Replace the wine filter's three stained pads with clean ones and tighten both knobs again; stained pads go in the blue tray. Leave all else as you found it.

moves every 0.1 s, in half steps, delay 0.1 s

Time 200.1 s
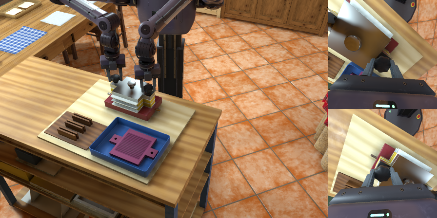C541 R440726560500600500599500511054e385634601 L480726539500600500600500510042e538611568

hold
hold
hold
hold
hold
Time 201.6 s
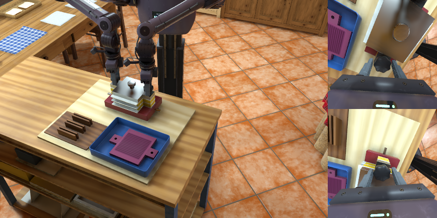C541 R440726560500600500489500599054e386629601 L480726539500600500489500599054e546624559

R501498502500392500500 L504498502500392500500
R501498502500392500500e507486497 L503500503500392500500
R501498502500392500500 L501500502500392500500
R503498503500392500500 L501498502500392500500e504526492
R504498502500392500500e499508498 L503498503500392500500e497508497
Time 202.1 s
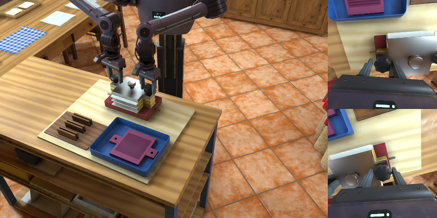C541 R440726560500600500409500542054e388626601 L480726539500600500409500541054e549632555

R503498503500392500500 L503498503500392500500e496500501
R500500503500392500500 L503498503500392500500e496500501
R503498500500392500500e500502497 L503498503500394500500e494500499
R504498502500392500500 L501498502500394500500e494504499
R503500503500392500500 L501500502500392500500e494504499
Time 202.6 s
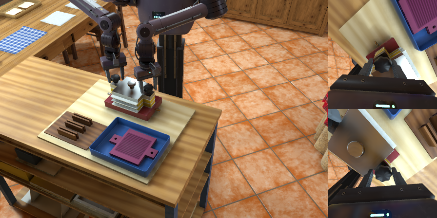C541 R440726560500600500418500443054e387627602 L480726539500600500418500443054e548632555

R501498502500392500500 L503500503500392500500e497504500
R503498503500392500500e500502497 L504498502500392500500e496498501
R504498502500392500500e495516497 L504498502500392500500e496500501
R501498502500392500500 L501498502500392500500e496500501
R501500502500392500500 L501500502500392500500e496508498
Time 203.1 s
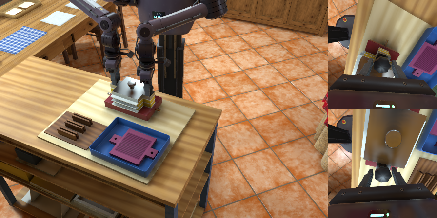C541 R440726560500600500496500400054e387627602 L480726539500600500496500400054e548632556

R503498503500400500500 L503498503500400500500e497502500
R503498503501414502500 L504498502500414500500
R503498500500448500500 L504498502500448500500
R501498502500482500500
L501500502500498500500
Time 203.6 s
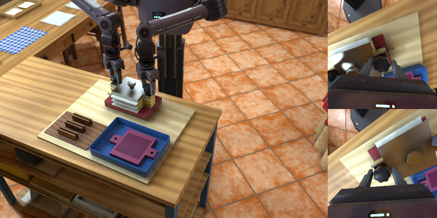C541 R440726560500600500564500423054e388625602 L480726539500600500563500423054e549633555

R503498503500500500477 L500498503500500500477
hold
hold
L504500502
hold
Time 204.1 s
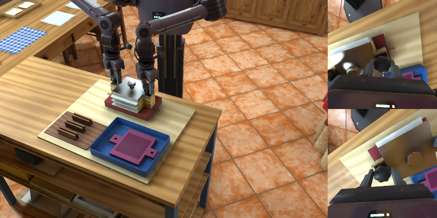C541 R440726560500600500564500423043e388625602 L480726539500600500563500423042e548633555

hold
R503498500500508500500 L504500502500508500500
R503500500500546500500 L504500502500546500500e494486505
R503500500500588500500 L504500502500586500500
R503500500500606500500 L504500502500604500500
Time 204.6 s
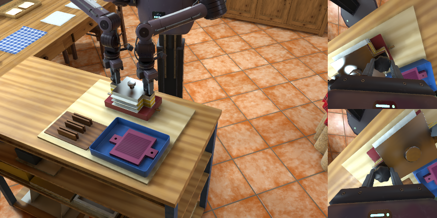C541 R440726560500600500534500406042e387626602 L480726539500600500534500406042e547631556

R503500503500608500500 L504500502500610500500e489470512
R503500503500608500500 L504500502500610500500
R503500503500608500500e497508497 L506500501500608500500e487470516
R504500505500608500500 L506500501501608502500
R504500505500608500500 L504500499500608500500
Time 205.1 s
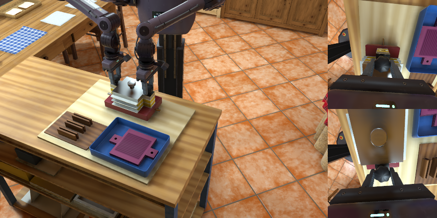C541 R440726559500600500437500422042e386630601 L480726539500600500437500423042e545622560

R504500505500608500500 L504500499500608500500e479470519
R505500506500608500500 L504500499500608500500
R505500506500608500500e500506497 L504500499500608500500
R506500508500608500500 L504500499500610500500
R506500508500608500500 L504500499500610500500e486494508
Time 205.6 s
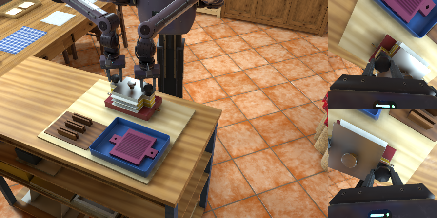C541 R440726559500600500401500515042e385632602 L480726539500600500401500515042e540614565

R508500507500608500500 L503500500500608500500e493504501
R508500507500608500500 L502500499500608500500e494506499
R508500507500608500500 L502500499500608500500e494504499
R509500505500608500500e505496493 L502500499500608500500e493502501
R509500505500608500500e508488494 L502500499500610500500e496506498
